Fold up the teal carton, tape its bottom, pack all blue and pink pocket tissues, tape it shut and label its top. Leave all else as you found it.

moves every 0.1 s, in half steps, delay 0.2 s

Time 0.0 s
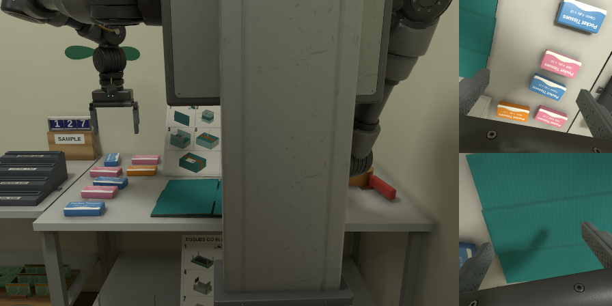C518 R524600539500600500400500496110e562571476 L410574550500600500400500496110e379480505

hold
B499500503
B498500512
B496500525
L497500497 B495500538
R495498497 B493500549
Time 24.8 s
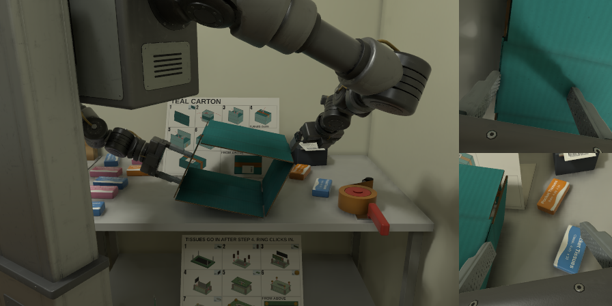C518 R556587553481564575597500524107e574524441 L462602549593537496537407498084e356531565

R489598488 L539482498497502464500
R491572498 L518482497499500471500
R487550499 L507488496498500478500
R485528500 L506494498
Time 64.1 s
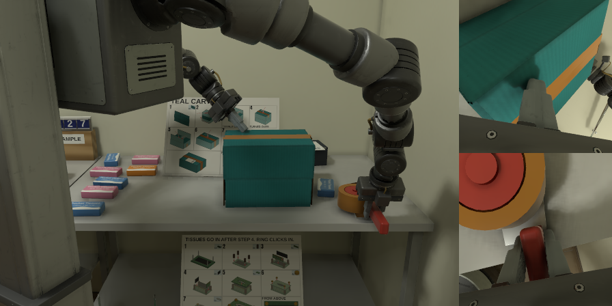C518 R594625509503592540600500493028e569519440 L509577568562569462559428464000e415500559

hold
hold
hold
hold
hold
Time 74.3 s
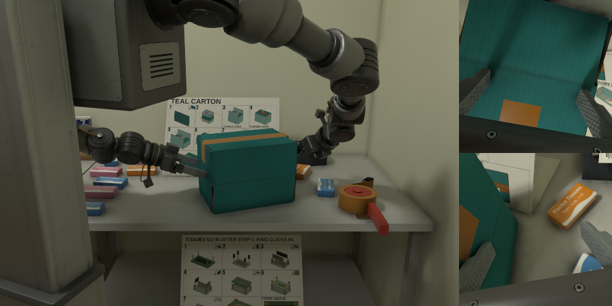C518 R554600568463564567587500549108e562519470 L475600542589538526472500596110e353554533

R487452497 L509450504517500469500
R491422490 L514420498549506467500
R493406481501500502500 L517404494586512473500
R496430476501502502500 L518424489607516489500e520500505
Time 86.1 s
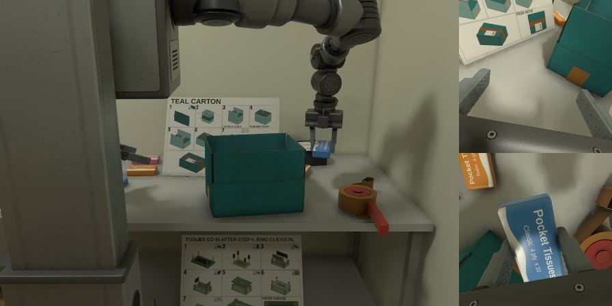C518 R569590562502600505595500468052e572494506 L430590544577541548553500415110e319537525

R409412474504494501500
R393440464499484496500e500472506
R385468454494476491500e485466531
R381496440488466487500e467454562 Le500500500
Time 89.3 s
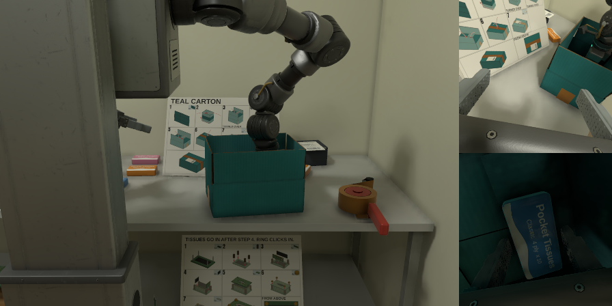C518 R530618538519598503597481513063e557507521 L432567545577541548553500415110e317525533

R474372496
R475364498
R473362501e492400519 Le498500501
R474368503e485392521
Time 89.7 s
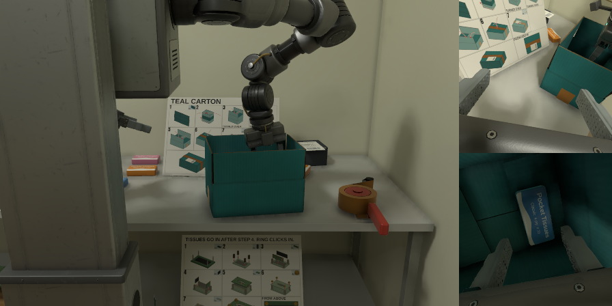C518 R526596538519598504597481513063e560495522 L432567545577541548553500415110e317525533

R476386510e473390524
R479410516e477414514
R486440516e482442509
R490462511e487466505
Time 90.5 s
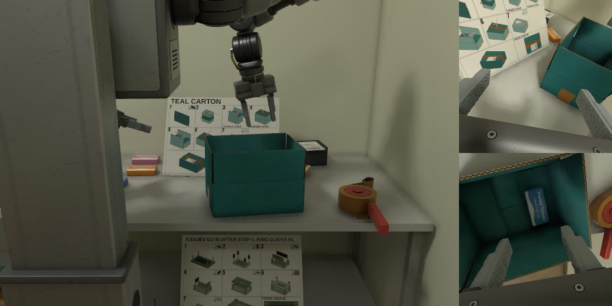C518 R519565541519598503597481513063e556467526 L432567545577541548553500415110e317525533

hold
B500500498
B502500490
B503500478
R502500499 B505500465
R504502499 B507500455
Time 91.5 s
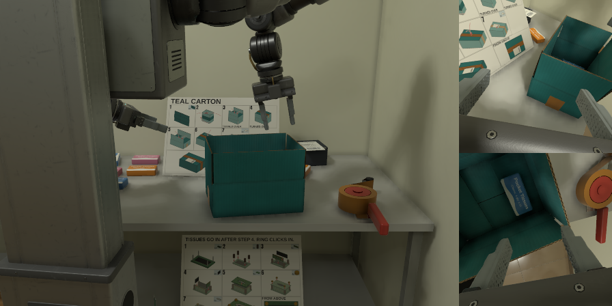C518 R531565531519598501598481500063e566467511 L445567546583541538542500409110e330525549

B512499420
R501500498 L502500499 B512499418
B512499417
B512499418
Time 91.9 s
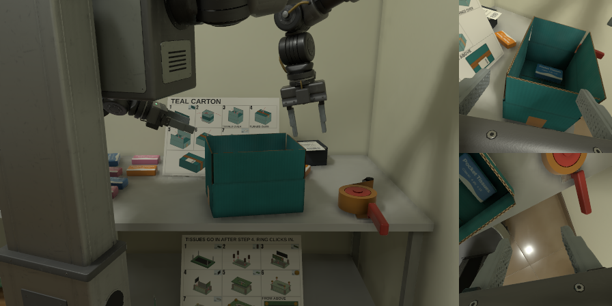C518 R551565507519598496595481476063e578467483 L471567543590541517518500402110e356525571

B511499422
B511499427
B510499433
B508499442
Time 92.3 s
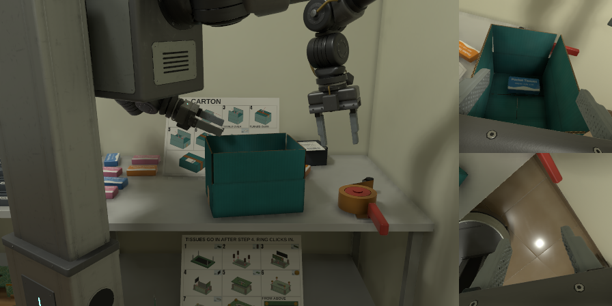C518 R563565481517598491587481455063e584467452 L493567535591541496496500400110e388525588

R499500502 B506499452
L496498501 B505499463
R497498503 B504500474
B502500487
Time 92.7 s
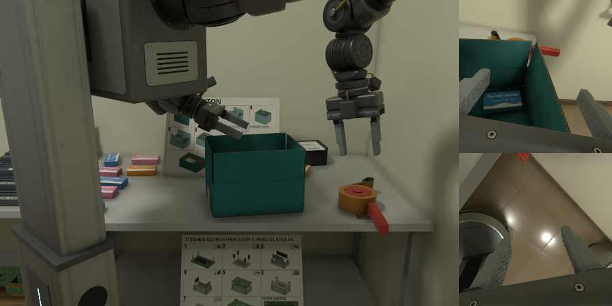C518 R568565463516598489579481442063e584467428 L507567526589541482480500402110e414525596

R499498504 L499500502
hold
R498498501500498500500
hold
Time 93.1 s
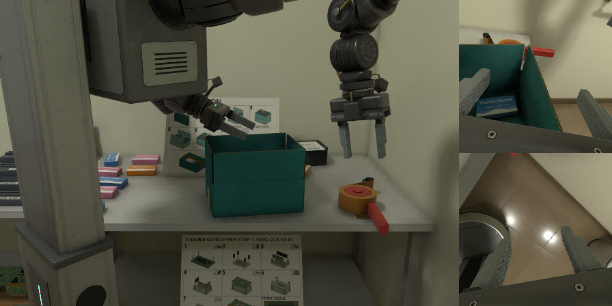C518 R568565459515598488577481439063e583467422 L510567525589541479477500403110e421525598

L500500500
hold
hold
hold
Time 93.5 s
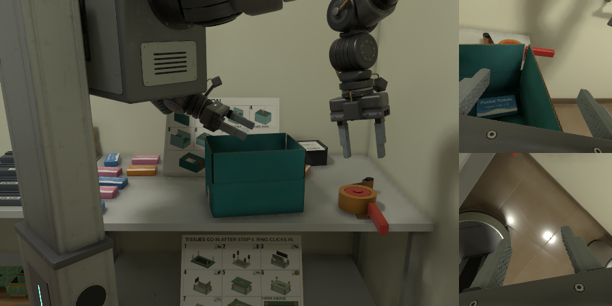C518 R568565459515598489577481440063e583467422 L510567525589541479477500403110e421525598

R500498500 L500498500
R500488500e500488500 L500488500e500488500
R500472500e500472500 L500472500e500472500
R500454500e500456500 L500454500e500456500
R498446499e499448498 L498446499e501448502
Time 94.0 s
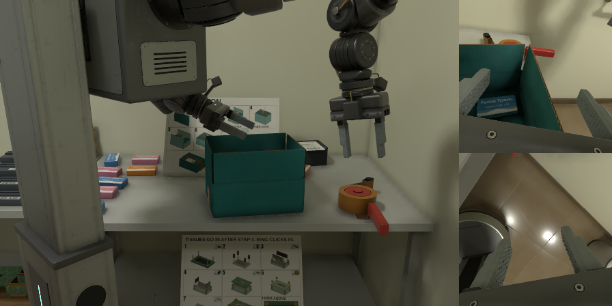C518 R568564459515598488577481440063e583467422 L510566525589541479477500403110e421525598

R498446499e499448498 L498444501e501448502
R500454500e500454500 L500452500e500454500
R500468500e501466502 L502470499e499466496
hold
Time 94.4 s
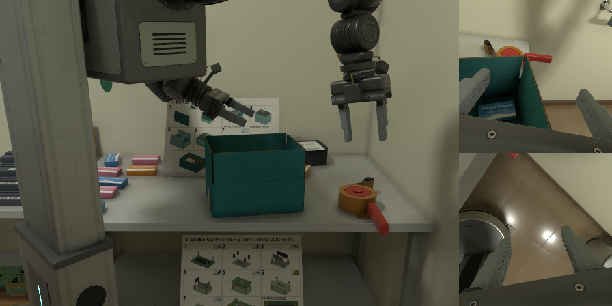C518 R568554459515598489577481440063e583457422 L510556525589541479476500403110e421515598

R500498500 L500498500
hold
hold
hold
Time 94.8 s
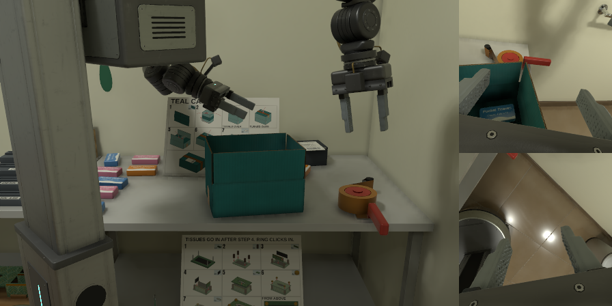C518 R568551459515598488577481440063e583453422 L510553525589541479477500403110e421511598

L462512535473484517462
L424524572447466536500e433436544
L399532595432454547500e402420550
L395534589432452547500e399424539
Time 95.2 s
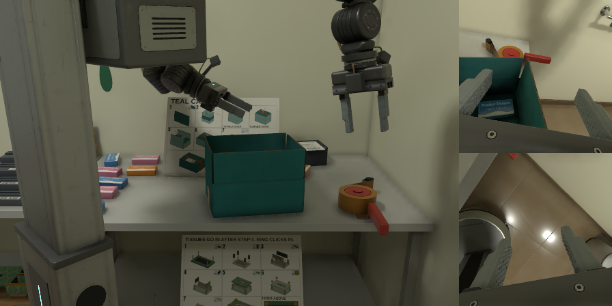C518 R568551459515598489577481440063e583453422 L506554528587545480483489402097e419510599

L394538583434448548500e393438524
L396540577438444547500e399440518
L394540571442440546500e402454505
L393544565444436546500
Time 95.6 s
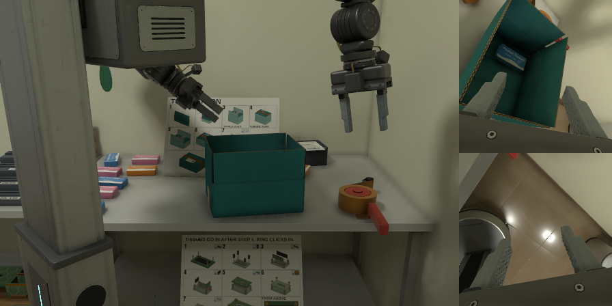C518 R568551459516598488577481440063e583453422 L486561545576562483524448418072e399496607

L389544560448434545500e414466494
L388546554449430544500e423470491
L384548545453428543500
L383548537457424542500e432484485
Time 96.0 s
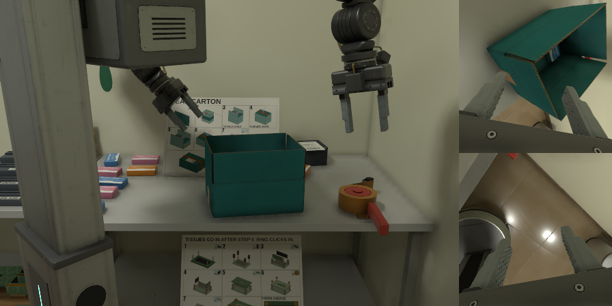C518 R568551459515598489577481440063e583453422 L465569558562577487568438461072e381488607

L383548526461422541500e439492481
L384548516465420540500
L381550504469418541500
L381552496475416540500e462510483
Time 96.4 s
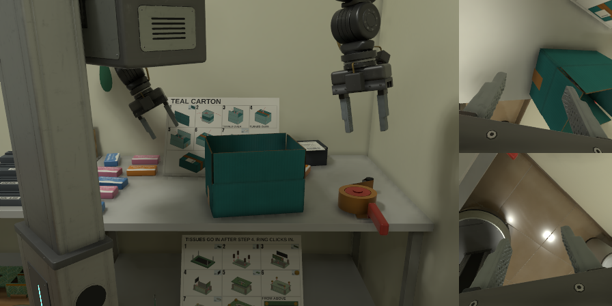C518 R568551459515598489577481440063e583453422 L443578564545589491588457519072e367484604

L383554487480414536500
L381560479484414535500
L383566473488412534500
L387572471492416531500e490540484
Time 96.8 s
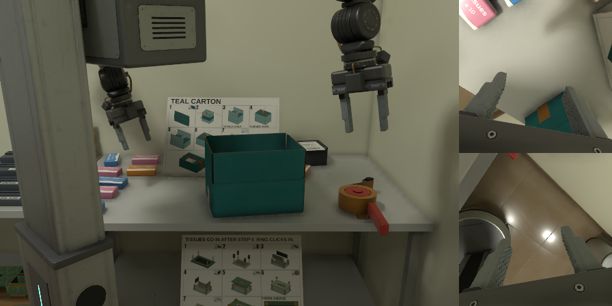C518 R568551459515598488577481440063e583453422 L423587564528596495574482565072e359486600

L400574472495424528500
L413568475498434523500
L439550481500452516500
L460532488501470510500
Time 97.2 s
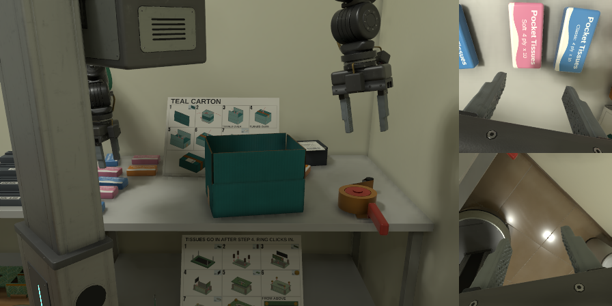C518 R568551459515598489577481440063e583453422 L399603558507600499523499597072e356493597

L482516494500486506500
L493506498
hold
hold
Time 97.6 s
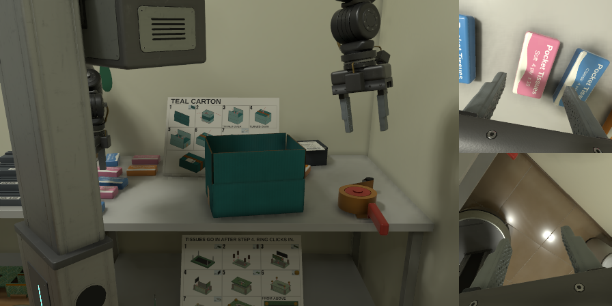C518 R568551459515598489577481440063e583453422 L391609556500600500504500600072e357498596

hold
L498536501500504500500
L498572499500506500500e515550486
L498592499500506500500
L498578499500504500466
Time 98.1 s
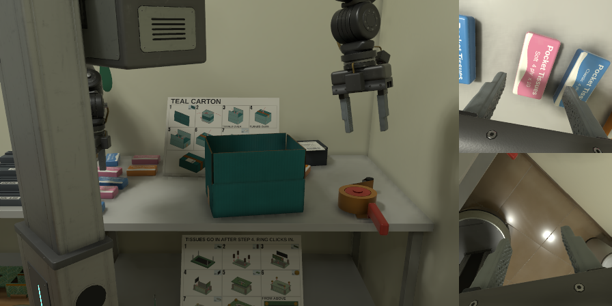C518 R568551459515598489577481440063e583453422 L391610556500600500505500600072e358499596

L500550500
hold
hold
hold
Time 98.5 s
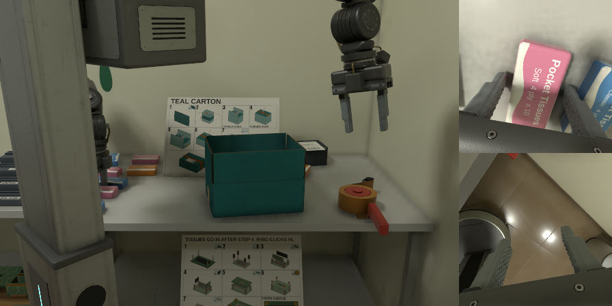C518 R568551459515598488577481440063e583453422 L391625555500600500508500600072e362509593

hold
hold
L498500501
L502494499499502498500
L513466495497506497500
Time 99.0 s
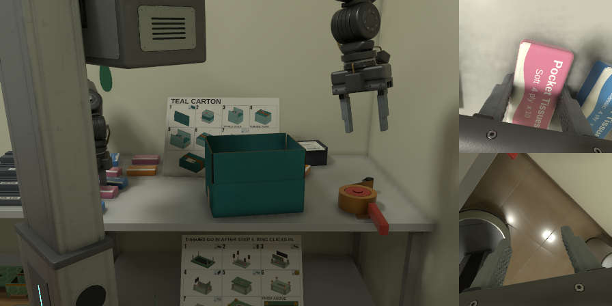C518 R568551459515598488577481440063e583453422 L391626555500600500508500600052e362510593

L532436488493514496500
L561424480486526493500
L589430471479538489500
L615438464474550486500e573488535
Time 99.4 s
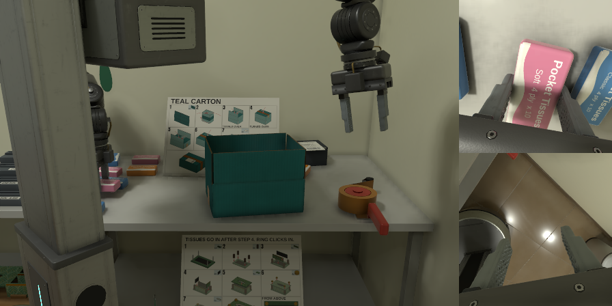C518 R568551459516598488577481440063e583453422 L395618554502600497514503599052e361506594

L628440460471558485500e601494538
L634434465472564487500
L628428469475564490500
L624420476481564492500
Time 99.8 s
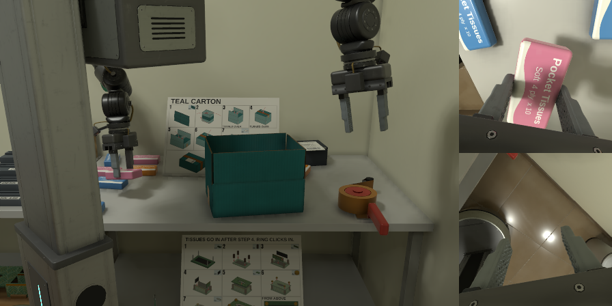C518 R568551459516598488577481440063e583453422 L417606547507597478547516587052e372503600

L619414481486564495500
L618410486491562498500e667444512
L617410490496558501500
L620416492503554505500
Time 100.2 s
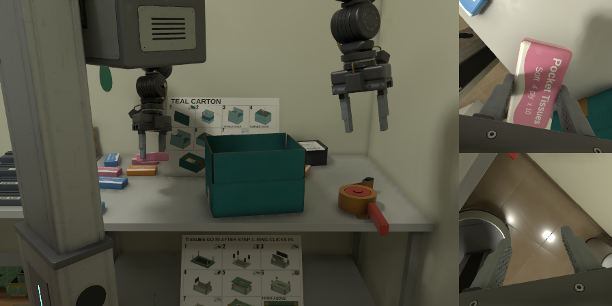C518 R568551459516598488577481440063e583453422 L438592543501594466576521561052e398498606

L622426491510548506500
L627438488514542507500
L632452484518534506500
L637474479521526503500e659444405
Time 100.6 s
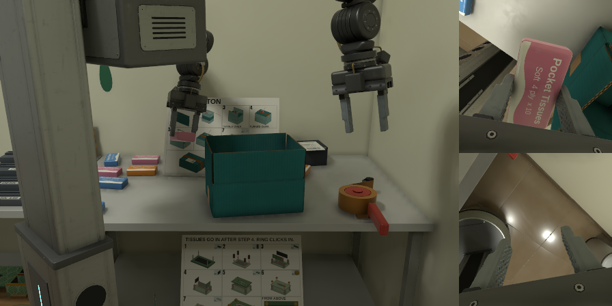C518 R568551459515598488577481440063e583453422 L464574541485594470594523526052e432485603

L639492476525520500500e647446389
L629512479524514496500e622468390
L613520481521508494500e594492399
L579522488515504494500e561504426
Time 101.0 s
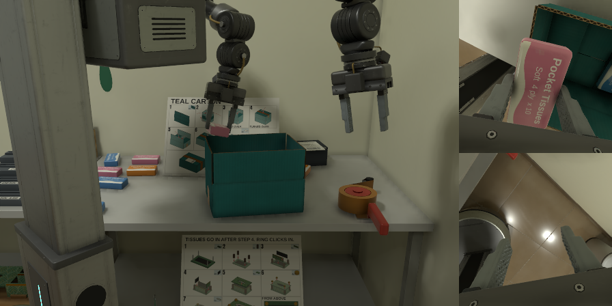C518 R568551459516598488577481440063e583453422 L490570537478597487596523513052e463475586

L548516494511502495500
L523508500
hold
hold
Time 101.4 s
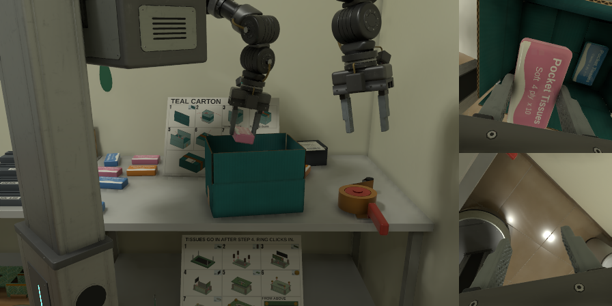C518 R568551459515598489577481440063e583453422 L505573535481598497597519512052e477473570

hold
hold
L491544498
L483588496
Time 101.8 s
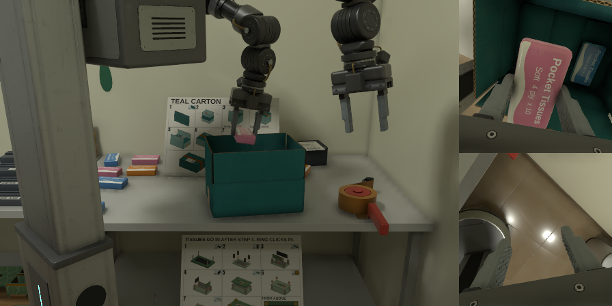C518 R568551459515598488577481440063e583453422 L506573535481598498597519512052e477474569

L474618496
L477616498
L479614497
L479610497
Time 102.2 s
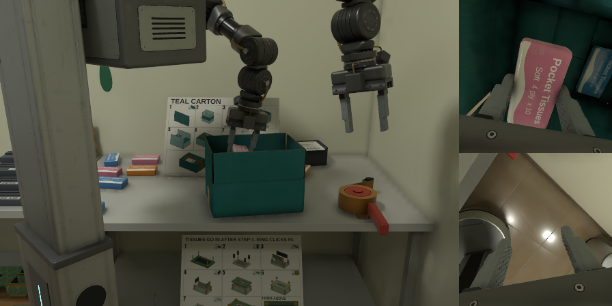C518 R568551459515598489577481440063e583453422 L503587535481598497597519512052e477484567

L481602497
L481596497e481578474
L485584498e477580475
L485570500502498499511e472576478
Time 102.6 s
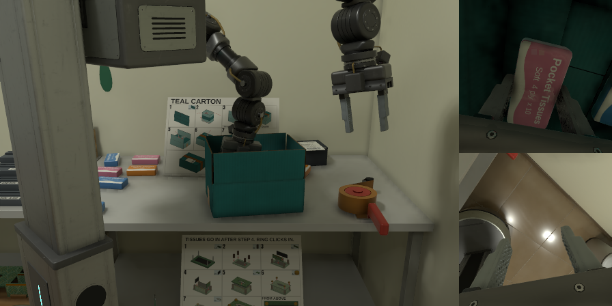C518 R568551459515598489577481440063e583453422 L498611534481598497597519512052e475500563

L490542501
hold
hold
L502494499
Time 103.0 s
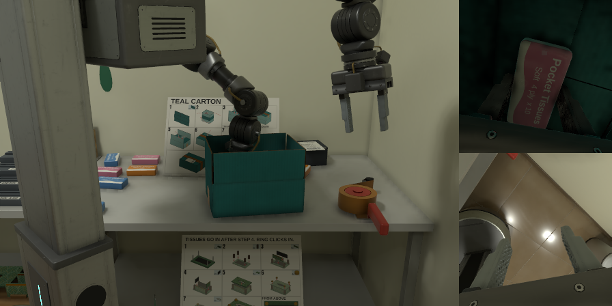C518 R568551459515598489577481440063e583453422 L496622534481598498597519513062e470514559

L509462502
L515424502
L521392503
L523376502
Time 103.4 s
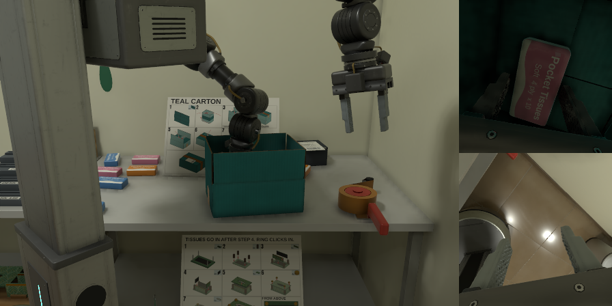C518 R568551459515598489577481440063e583453422 L497618534481598498597519513063e470513560

L526364504498500501500e521400534
L526356506498498501509e526374528
L512358515500492500500e520358530
L492370525504484499500e499372537
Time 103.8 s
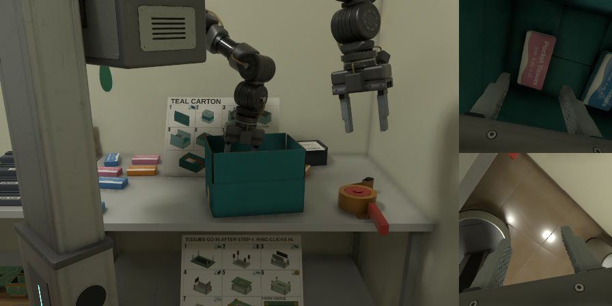C518 R568551459515598488577481440063e583453422 L502594534482598498598518513063e473498567

L462390543504474499500e467404562
Re501502498 L437414560506464498500e443416575
L408444574505458497500e418436590
L389466581507456496500
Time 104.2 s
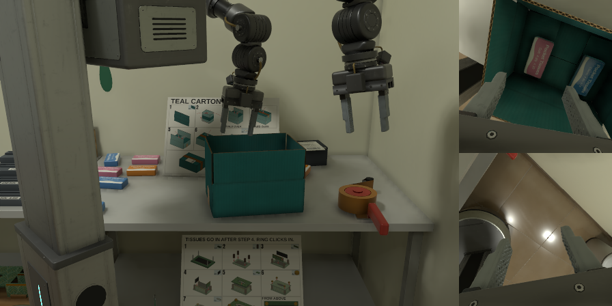C518 R568551459515598489577481440063e583453422 L499570540484599498595516525072e473473575

L375486582505458497500
L372496579505460497500
L369502577503464497500e365496576
L366506574504464499500
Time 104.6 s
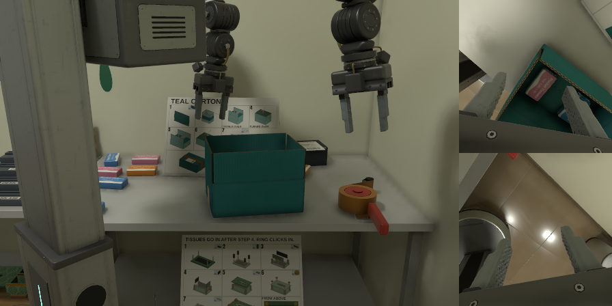C518 R568551459515598488577481440063e583453422 L478564556488599498585511552072e454465593

L369510577503464497500e341510558
Re501500502 L374512578505464497500e332520546
L375520584505464497500e322522532
L382524588503464497500e325514517
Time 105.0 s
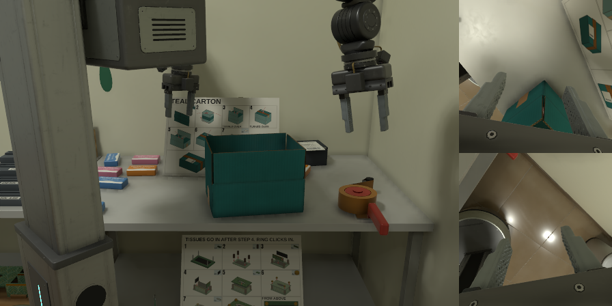C518 R568551459515598489577481440063e583453422 L453565571491600498570508571072e426465607

L393532598503464497500e336514497
Re500498500 L405538605503464497500e354514486
L423550611503464495500e383524481
L437560616503462495500e410534480
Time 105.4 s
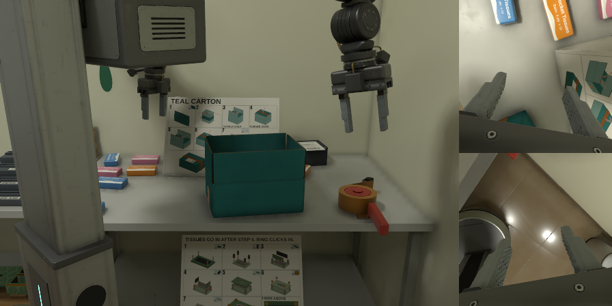C518 R568551459515598488577481440063e583454422 L430571589493600499551505586072e392469611

L450572618503464495500
L463580619503466497500
L473590617503468497500
L481596610503468495500
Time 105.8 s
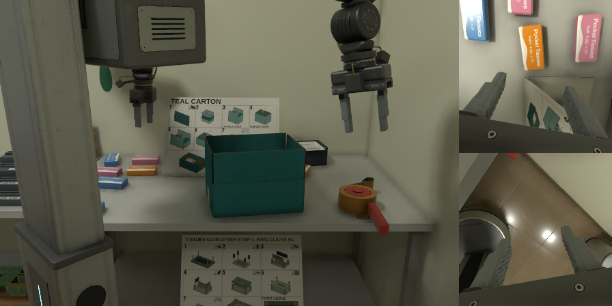C518 R568551459516598489577481440063e583454422 L418583611497600498528503596072e373475607

L486594597503472495500
L490584581503478495500
L494564557503484497500
L498540533503490497500
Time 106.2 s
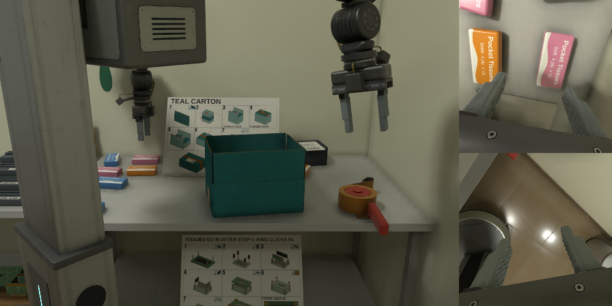C518 R568551459515598489577481440063e583454422 L413601632499600499508501600072e379485607

L504518514
L503506505
L502500501500500500500
L502500499
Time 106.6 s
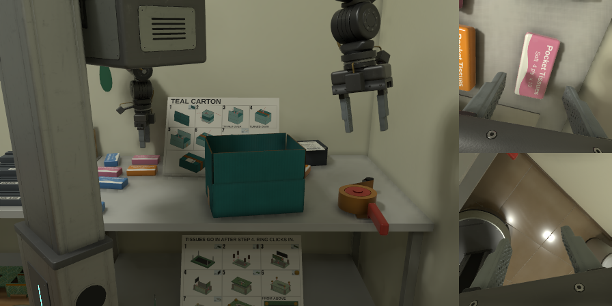C518 R568551459515598489577481440063e583454422 L412608638500600500502500600072e384492607

hold
L501522498
L498556499
L497584497
